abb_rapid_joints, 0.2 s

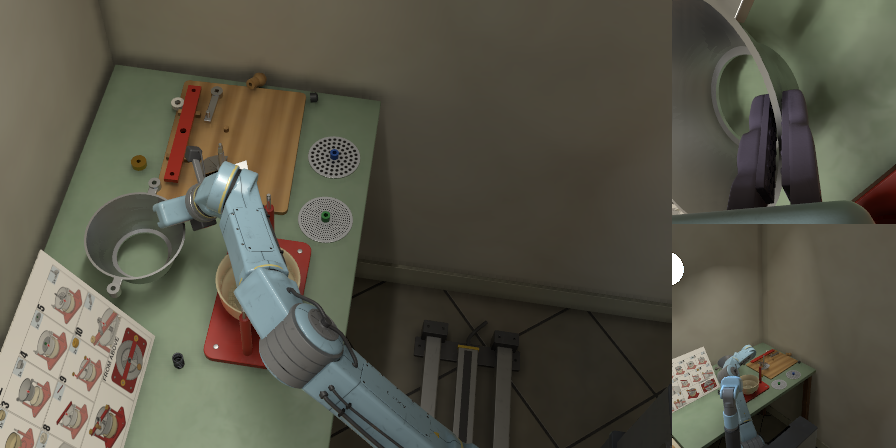R joints 16 58 -55 64 64 64 134, 673 -447 118, 62 -18 -76, -65 -66 -37, 5. Torso joints 401. Base. Camera 320 416 1473, 4 -55 -84, -99 -14 4
MoveAbsJ [16.5,58.2,-54.6,64.1,64.4,64.0,133.7], vmax, fine, tool0;
g_MoveTo 4.9;
Set_torso [400.8];
Set_base [0.0,0.0,0.0];

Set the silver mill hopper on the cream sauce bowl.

MoveAbsJ [18.0,53.1,-54.6,66.9,60.8,68.1,130.4], vmax, fine, tool0;
g_MoveTo 0.0;
